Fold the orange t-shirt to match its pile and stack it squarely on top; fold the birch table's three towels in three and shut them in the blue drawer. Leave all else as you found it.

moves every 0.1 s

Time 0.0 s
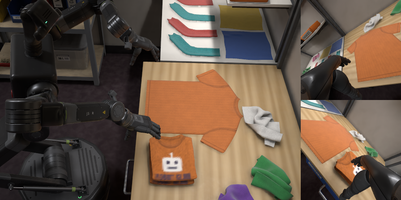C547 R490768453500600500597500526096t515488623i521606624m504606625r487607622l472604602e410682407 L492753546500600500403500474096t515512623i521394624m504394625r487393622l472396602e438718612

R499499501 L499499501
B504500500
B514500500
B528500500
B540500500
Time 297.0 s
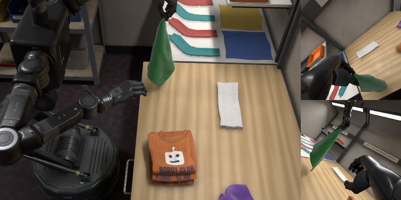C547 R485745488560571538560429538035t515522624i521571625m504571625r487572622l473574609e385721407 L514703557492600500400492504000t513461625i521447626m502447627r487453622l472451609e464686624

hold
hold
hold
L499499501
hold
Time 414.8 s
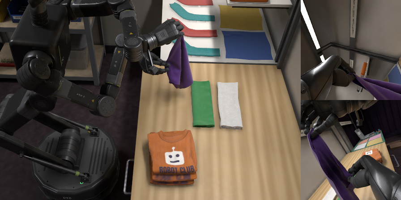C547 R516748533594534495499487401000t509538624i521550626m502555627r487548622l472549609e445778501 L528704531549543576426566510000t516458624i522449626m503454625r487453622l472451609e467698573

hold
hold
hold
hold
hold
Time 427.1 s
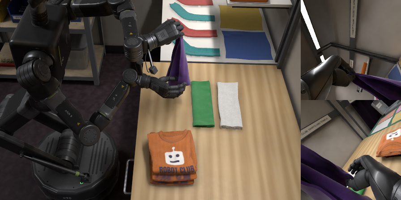C547 R532761520591512540540500408019t515530624i521565625m504563626r487565621l472567609e431788472 L528704530549543576426566510000t516458624i522448626m503454625r487453622l472451609e467698573

R498499503t500504500i500496500m500494500r500495500l500494500
R499499503t500504500i500496500m500494500r500495500l500494500
Rt500504500i500496500m500494500r500495500l500494500
Rt500505500i500496500m500494500r500495500l500494500
Rt500505500i500496500m500494499r500495500l500494500
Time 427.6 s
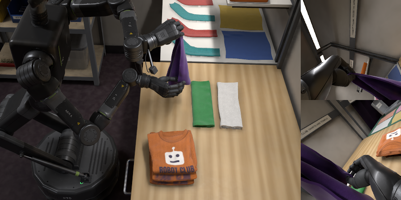C547 R532761520591512540540500408006t515536625i521559625m504554626r487557622l472558609e431788472 L528704530549543576426566510000t516458624i522448626m503454625r487453622l472451609e467698573

Rt500505500i500495500m500494499r500495500l501494500
Rt500505500i500495500m500494500r500495500l501494500
Rt500507500i500495500r500495500l500494500
Rt500508499i500494500r500495500
Rt500504498i500493499r500496500
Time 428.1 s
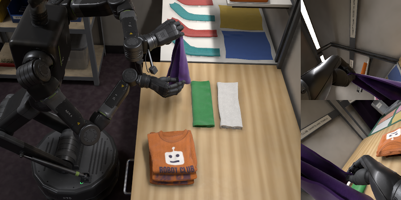C547 R532761520591512540540500408000t515538626i521555627m504551628r487550622l472549610e431788472 L528704530549543576426566510000t516458624i522448626m503454625r487453622l472451609e467698573

Ri500492498
Rt502523492i499489496m501492496
Rt504541482i498482491m501488493
Rt507552470i497476486m502485490
hold
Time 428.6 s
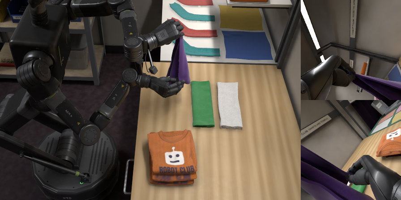C547 R532761520591512540540500408000t515541625i521553626m506550627r487547622l472548610e431788472 L528704530549543576426566510000t516458624i522448626m503454625r487453622l472451609e467698573

hold
Rt507546471m502485491
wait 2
R497498500498499500500 L497498504499501500500e500495504
R495497498495498501500 L495498507498502501500e500489509
R492494496492496502500 L493498512496502502500e500484515
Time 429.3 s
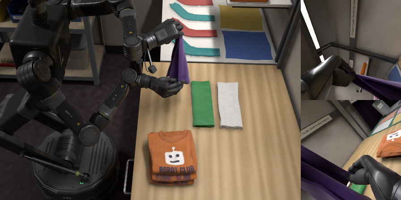C547 R531760520590514540541498409000t515542625i522553626m503549626r487547622l472548610e431788471 L527704531549544575425566511000t516458624i522449626m503454625r487453622l472451609e467696575

R491493495491495503500 L491499514495503503500e500483520
R489491493489494504500 L490498517494504504500e500482526
R489491493487494505500 L489499518493504504500e501486526
R489488493486494504500 L489498519492504504500e502491528
R488488494487493504500 L489499518493504504500e502494528
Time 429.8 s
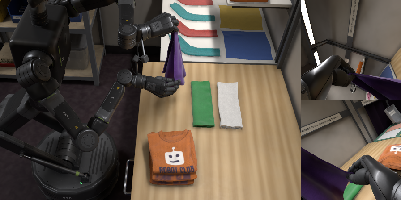C547 R526757516585528545550484415000t515542625i522553626m503549626r487547622l472548610e431784460 L523704539551554566422562509000t516458624i522449626m503454625r487453622l472451609e468689587

R488490493487493505500 L490500518493505504500e502497528
R488488493487493504500 L490499517493505504500e499492527
R488487494487494504500 L489500517493504504500e496488527
R488486495487494504500 L488501517492504504500e495488527
R488487495486493505500 L489503517493504505500e494489527
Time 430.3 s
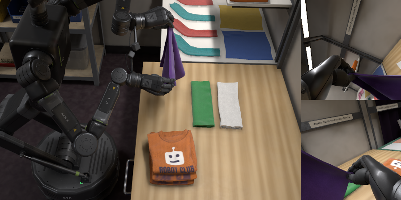C547 R520752513577545546561470427000t515542625i522553626m503549626r487547622l472548610e433776449 L518705546553565555419558508000t516458624i522449626m503454625r487453622l472451609e467684601

R489486495486493505500 L490503517493505505500e492488528
R488485496487493505500 L490503517493505504500e491488527
R488485496487494504500 L489503516492504504500e491490527
R488484497487494504500 L489503516492504504500e490491526
R488485498487493505500 L489505515493505504500e492497526
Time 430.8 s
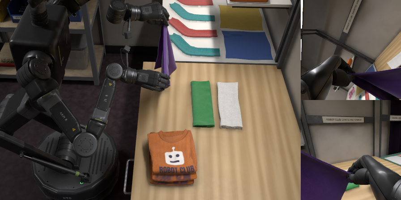C547 R514746510568561542571460443000t515543625i522553626m503549626r487547622l472548610e437767441 L513708554551575541416553508000t516458624i522449626m503454625r487453622l472451609e462679615

R489484498487493505500 L490505514493505504500e495503527
R489483498486493504500 L490505514493505505500e496507527
R488483499486493504500 L490505514493504505500
R488484499487494505500 L490506513493504504500
R488483500487494505500 L490506512492505504500
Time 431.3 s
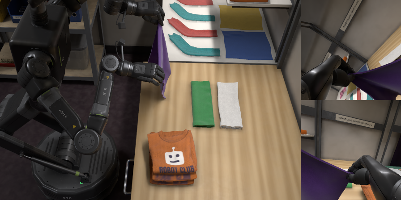C547 R508739509558575533581455462000t516543625i522553626m503549626r487547622l472548610e442756437 L508712560549583528413548509000t516458624i522449626m503454625r487453622l472451609e460682628

R488483501487493505500 L490507512492505504500
R488482501487493505500 L490507512493505504500
R488482502487493504500 L490507511493505504500
R488482503487493504500 L490507510493505504500
R488483503487494505500 L490508509493505504500
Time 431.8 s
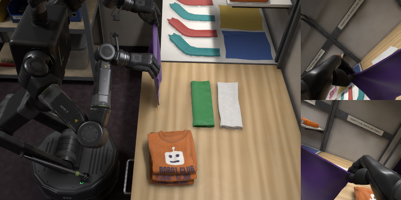C547 R502731509548585521587455482000t516543625i522553626m503549626r487547622l472548610e448745438 L504716564545589512411543511000t516458624i522449626m503454625r487453622l472451609e457688640

R488483503487494505500e513473505 L490508508493505504500
R488483504487493504500e511472504 L490508508493505504500
R489483504487493504500e510469503 L490507507493504504500e493516519
R490485504489494504500e507468501 L491506506494504504500
R492488503491496503500e505472500 L493505504495503503500
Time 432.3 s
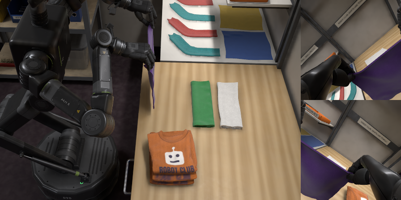C547 R497724510540591506592460501000t516543625i522553626m503549626r487547622l472548610e453731439 L499720567539592499409539513000t516458624i522449626m503454625r487453622l472451609e453695650

R494491502494497502500e502479500 L495503503497502502500
R496495501e501490501 L496502502498501501500
Re500496501
hold
R498499500500500500500
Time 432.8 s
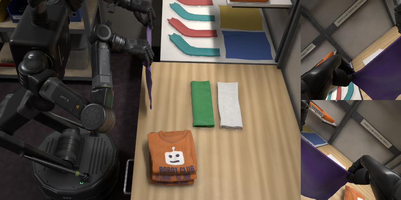C547 R495722511538592502592462506000t516543625i522553626m503549626r487547622l472548610e454726439 L498722568537593495408538513000t516458624i522449626m503454625r487453622l472451609e451697653

hold
hold
R499498500
hold
L499499501
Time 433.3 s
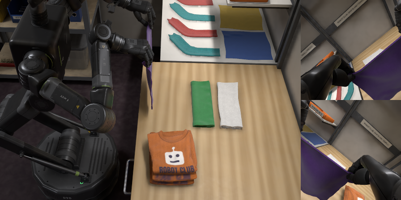C547 R495722511538592502592462506000t516543625i522553626m503549626r487547622l472548610e454725439 L498722568537593495408537513000t516458624i522449626m503454625r487453622l472451609e451697653

hold
hold
hold
hold
hold
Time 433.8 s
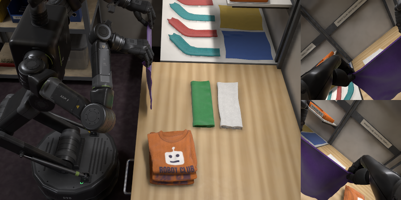C547 R495722511538592502592462506000t516543625i522553626m503549626r487547622l472548610e454725439 L498722568537593495408537513000t516458624i522449626m503454625r487453622l472451609e451697653

hold
hold
hold
hold
hold
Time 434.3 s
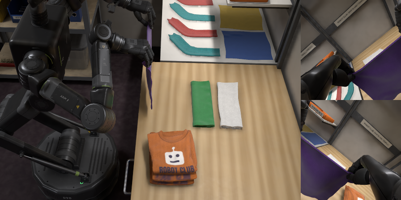C547 R495722511538592502592462506000t516543625i522553626m503549626r487547622l472548610e454725439 L498722568537593495408537513000t516458624i522449626m503454625r487453622l472451609e451697653

hold
hold
hold
hold
hold
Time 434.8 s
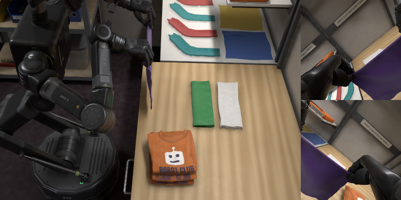C547 R495722511538592502592462506000t516543625i522553626m503549626r487547622l472548610e454725439 L498722568537593495408537513000t516458624i522449626m503454625r487453622l472451609e451697653

hold
hold
hold
hold
hold
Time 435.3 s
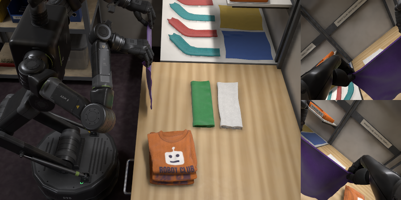C547 R495722511538592502592462506000t516543625i522553626m503549626r487547622l472548610e454725439 L498722568537593495408537513000t516458624i522449626m503454625r487453622l472451609e451697653

hold
hold
R493499500499500502500e500494499 L493499500501500501500
R488500500499500503500e499490497 L487500500501501503500
R482500501500500505500e498485496 L481500500501501505500
R478502501500500507500e497482496 L477503501501500507500
